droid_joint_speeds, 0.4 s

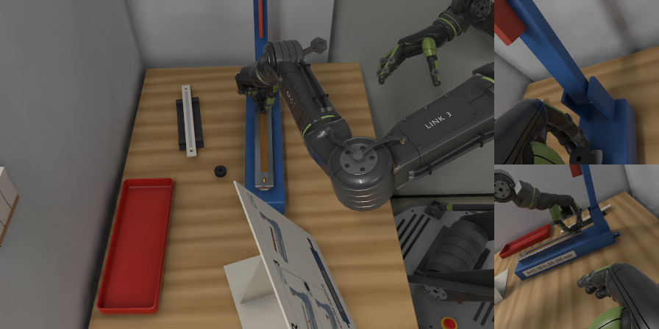R joints 1 15 -33 135 43 -68 54, 276 78 132, -34 81 -47, 94 34 -10, 96, tips 15 -12 123, 21 106 124, 4 106 125, -13 107 122, -28 104 102. L joints 54 62 -59 101 64 -56 18, 525 294 93, -1 -1 -100, -94 33 0, 20, tips 15 -28 124, 24 -62 126, 6 -64 125, -10 -40 65, -21 -39 59. Torso joints 433. Base. Camera 25 915 839, 42 -47 -78, -78 -63 -5

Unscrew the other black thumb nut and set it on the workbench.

[0.00, 0.00, 0.00, 0.00, 0.00, 0.00, 0.00, 0.00, 0.000, 0.000, 0.000, 0.000, 0.000, 0.000, 0.000, 0.000, 0.000, 0.000, 0.000, 0.000, 0.000, 0.000, 0.000, -0.02, -0.39, 0.02, 0.22, -1.12, -1.22, 2.13, 0.95, 0.003, -0.015, -0.006, -0.001, 0.003, -0.001, -0.002, 0.005, -0.002, 0.000, 0.000, -0.006, -0.001, 0.000, -0.006, 0.000, 0.000, 0.000, 0.000]
